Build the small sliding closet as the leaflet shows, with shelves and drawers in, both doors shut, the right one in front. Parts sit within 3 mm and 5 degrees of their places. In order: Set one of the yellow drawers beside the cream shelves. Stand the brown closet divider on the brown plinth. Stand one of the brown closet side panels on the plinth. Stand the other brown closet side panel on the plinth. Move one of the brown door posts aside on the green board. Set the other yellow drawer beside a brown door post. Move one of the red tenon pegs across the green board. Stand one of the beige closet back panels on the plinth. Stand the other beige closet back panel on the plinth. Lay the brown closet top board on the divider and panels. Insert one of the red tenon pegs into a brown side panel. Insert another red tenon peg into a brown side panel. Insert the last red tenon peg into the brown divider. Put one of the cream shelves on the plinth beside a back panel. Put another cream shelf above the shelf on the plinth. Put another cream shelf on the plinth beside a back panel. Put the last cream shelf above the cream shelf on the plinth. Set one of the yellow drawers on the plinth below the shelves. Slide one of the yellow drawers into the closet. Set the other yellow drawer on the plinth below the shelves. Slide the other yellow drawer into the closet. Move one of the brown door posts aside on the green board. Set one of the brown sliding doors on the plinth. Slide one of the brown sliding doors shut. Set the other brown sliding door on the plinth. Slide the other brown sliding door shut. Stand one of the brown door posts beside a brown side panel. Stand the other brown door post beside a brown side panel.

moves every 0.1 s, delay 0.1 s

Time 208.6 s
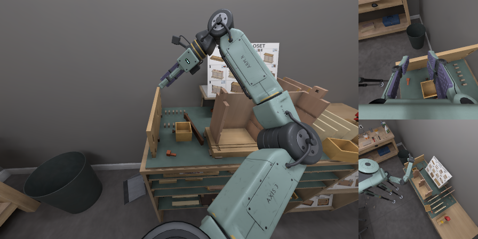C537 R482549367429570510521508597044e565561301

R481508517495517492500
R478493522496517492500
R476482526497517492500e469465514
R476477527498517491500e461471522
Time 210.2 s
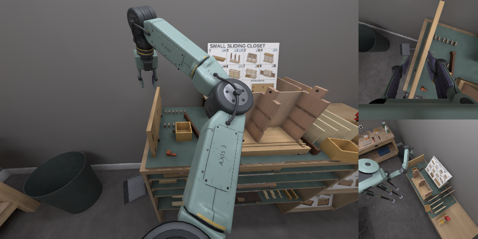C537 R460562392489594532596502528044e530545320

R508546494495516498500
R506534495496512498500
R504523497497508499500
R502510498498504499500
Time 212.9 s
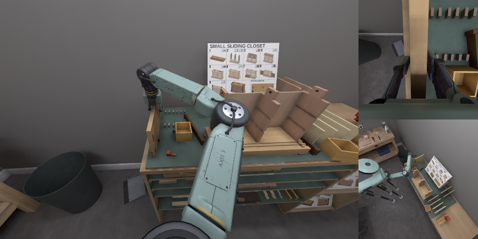C537 R463600395498597526600500505032e534559325

hold
hold
hold
hold
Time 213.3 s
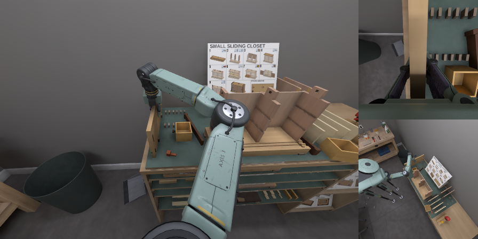C537 R463600395498597526600500506018e535559325

hold
hold
R500493500
R499485499
R497470497501498503500
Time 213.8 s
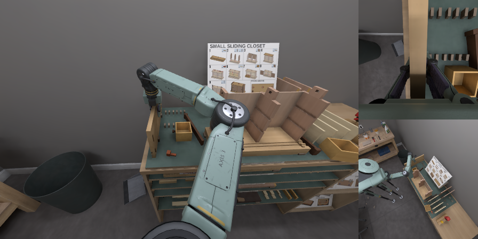C537 R463598394498597525600500505018e534558324

R494457494503497506500
R489448489504494511500
R486447485504492515500
R484446484504491517500
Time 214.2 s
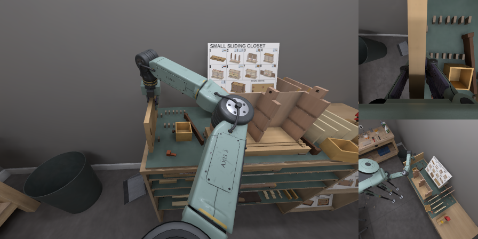C537 R460582391486595528599511512018e537554321

R483445483504492517500
R483446483504492517500
R483445483504491517500
R485446484504491517500e502503500
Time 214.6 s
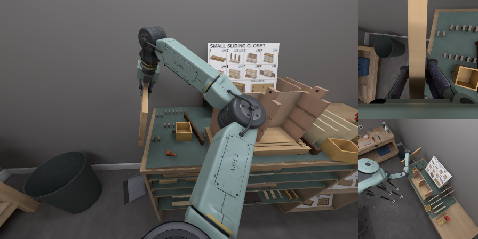C537 R452557384457585529589536527018e540553319

R484445483504492518500
R486448484504492517500
R489447485504492517500
R492447486505492518500
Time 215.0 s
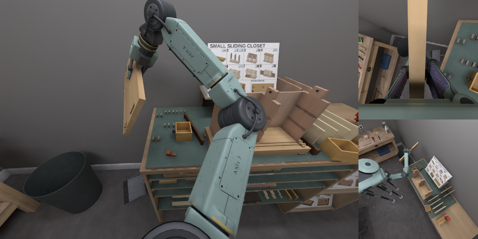C537 R447538378436572527576552539018e540553320

R495449487505492518500
R498448487505492518500
R500449488504492518500
R502450489504493518500
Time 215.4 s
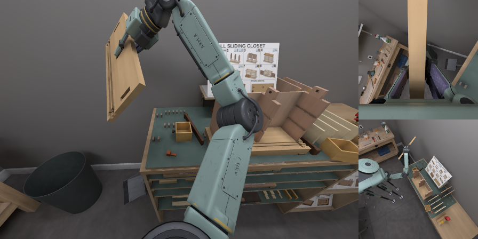C537 R445514372416549522552567552018e539555320

R502450489504493518500
R502449488505493518500
R502449488505493518500e488503508
R502449489504493518500e486502508
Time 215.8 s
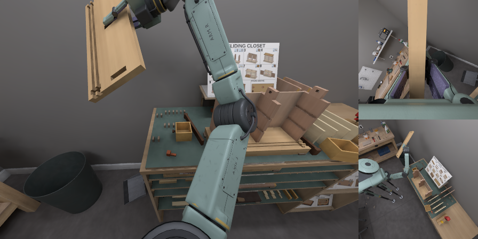C537 R446496368405528516532573560018e536555323

R502449489504492518500
R502450489504492518500
R503449488505493519500
R503452489504493518500
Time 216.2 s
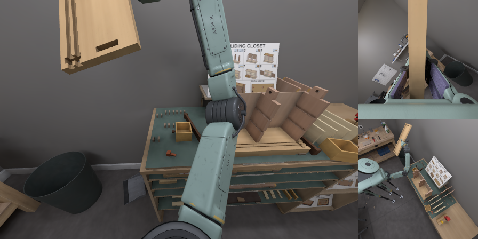C537 R447476363400503505505574567018e529554325

R505455489504493518500
R508463491504493518500
R513471493504493519500
R518482496504493518500
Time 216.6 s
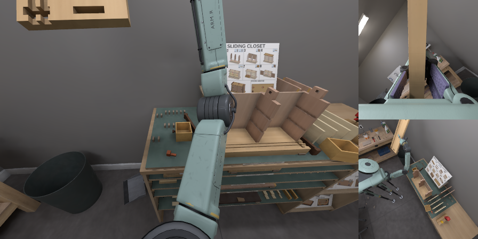C537 R450457359404474492477566571018e523555328

R522490497504492518500
R525498499504492518500
R527504500505492518500
R529508501505493517500
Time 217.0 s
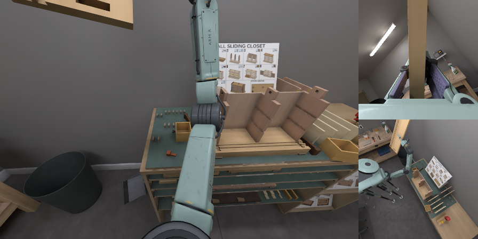C537 R461456359415451480453552571018e518568333

R529508500504493517500
R529508499504493517500
R527507499504493516500
R517504500502495510500
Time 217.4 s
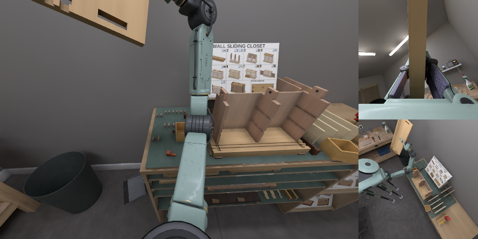C537 R474460359432434468435533569018e512581336

hold
hold
hold
R499498499500500501500
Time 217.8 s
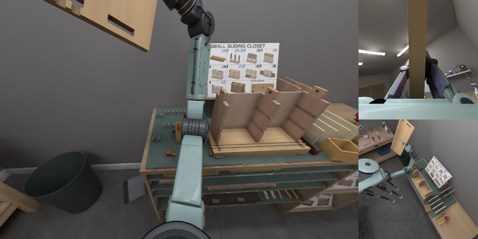C537 R475461359435432467433531568018e511582336

hold
R506500499501498505500e490504502
R518504499502496511500e484513504
R527508501503494516500e477517503
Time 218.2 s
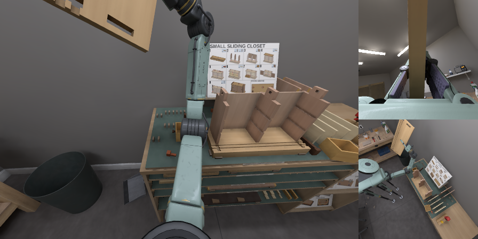C537 R477461359439429464431527567018e507584337

R530508501504493518500e478512503
R530508500505492518500e477508502
R529507499504492517500
R530509500504492518500
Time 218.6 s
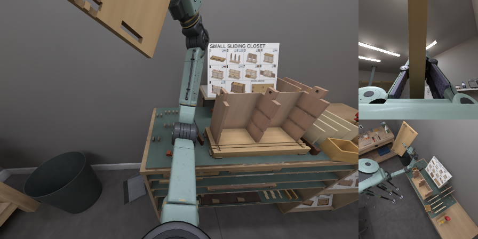C537 R490466360462420454420503560018e498590337

R530507501504493518500
R530507500505493517500
R531508500504493517500
R530510500504493517500
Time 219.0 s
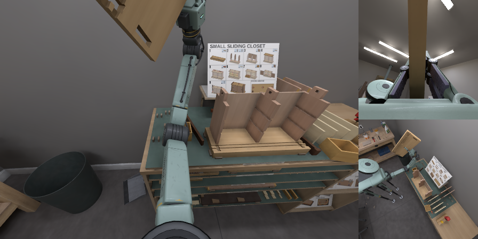C537 R503471361488417446417478551018e490590337

R530514501504493518500
R529517501505493517500
R529522502505494517500
R528526503505494517500
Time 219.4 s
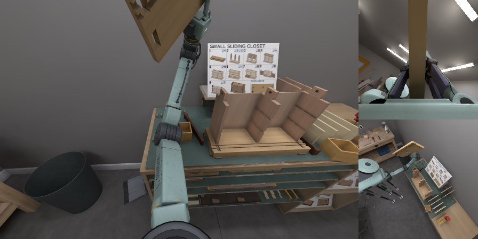C537 R516478362516421440421454541018e483589336

R527531504505494518500
R526535505505494518500
R527537505505495517500
R527538505505495517500
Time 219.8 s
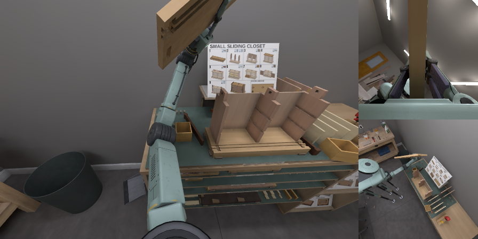C537 R529495364543435437435429529018e478589335

R528538505506495518500
R526537505506495517500e491494498
R526536505505495517500e491493498
R527537506505494518500
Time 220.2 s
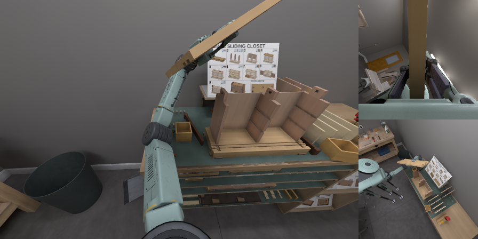C537 R539509366559452436452414519018e474587334

R527538506505494518500
R526538505505495517500
R527539505505495517500
R526538506505495517500
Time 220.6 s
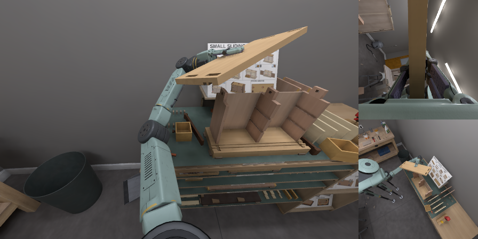C537 R552529370576478439478403508018e472585334

R525538506505496517500
R520532505504496514500
R515525503503497509500
R507516501502498505500
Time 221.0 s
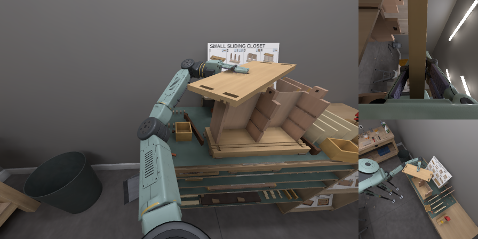C537 R561544372582499443499400500018e473583334

R502508500
R500503500
hold
hold
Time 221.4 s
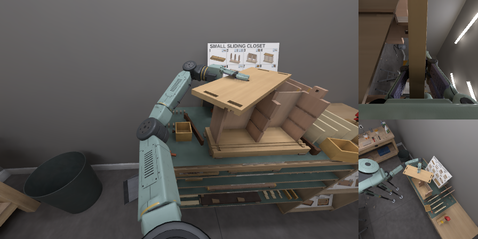C537 R561547372582501443501400499018e472583334

R500497499499500499500
hold
hold
hold
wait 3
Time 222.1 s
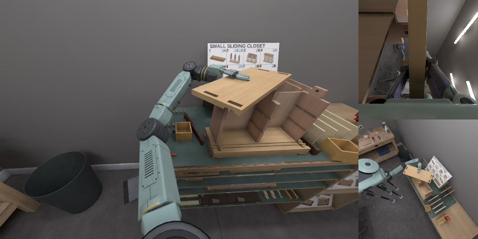C537 R561546372582501443501400500018e472583334

R500498499
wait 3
R500500499
R500502499
R500504499
R500504500
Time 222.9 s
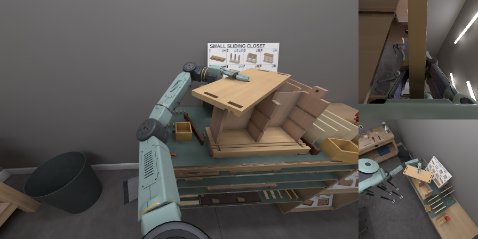C537 R561548372582501443501400500018e472585334

R500504500500501500500
R500504499
R500504499
R500504499
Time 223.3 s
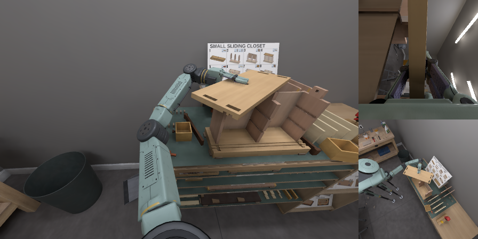C537 R562550372582501443501400499018e472586334

R500504500
R500503500
R500498500
hold
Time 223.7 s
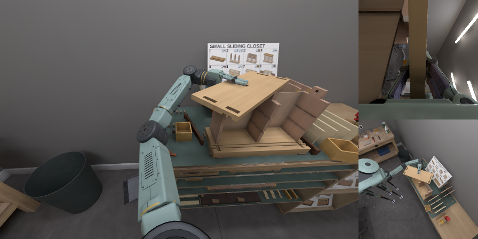C537 R562551372582501443501400500018e472586334

hold
hold
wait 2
R500500499500500500516
R500500500
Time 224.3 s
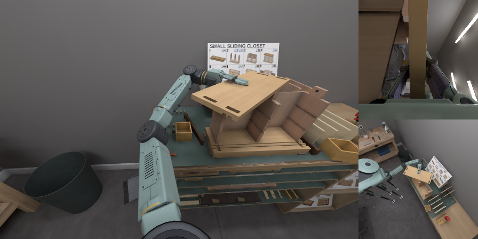C537 R562551372582501443501400499019e472586334

R500500500
hold
R500501500
hold
